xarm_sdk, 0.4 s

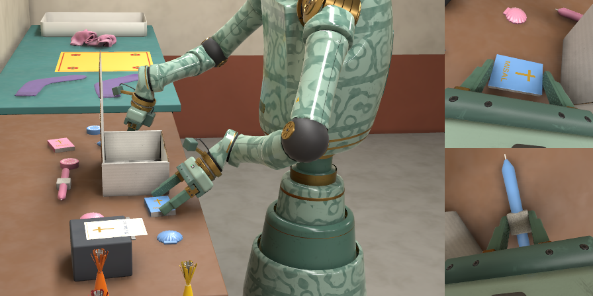R 495 -217 17, 32 -10 -94, -28 -96 0, 33. L 427 211 20, 82 12 -56, 14 -99 -1, 84. Base. Camera 525 1687 667, -15 -93 -33, -99 15 3
right.set_servo_cartesian([494.7, -217.0, 17.2, 179.9, -19.7, -16.3])
right.set_gripper_position(255)
left.set_servo_cartesian([426.9, 211.2, 19.6, -179.3, -55.7, 7.3])
left.set_gripper_position(650)
base.move(0.0, 0.0, 0.0)

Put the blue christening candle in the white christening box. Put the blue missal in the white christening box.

right.set_servo_cartesian([494.3, -216.9, 39.3, 179.9, -19.7, -16.6])
right.set_gripper_position(178)
left.set_servo_cartesian([427.5, 211.2, 35.6, -179.3, -55.7, 7.3])
left.set_gripper_position(571)
base.move(0.1, -0.2, 0.0)
